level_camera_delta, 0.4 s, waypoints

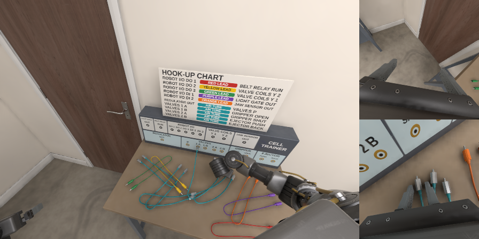R 252 760 455, 35 83 45, 79 0 -61, 30. L -563 584 168, -34 73 60, 87 0 50, 110. Base. Head -22 40. Camera 1626, 0 64 77, 100 0 0

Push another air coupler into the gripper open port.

R500500500500500500470 L500500500
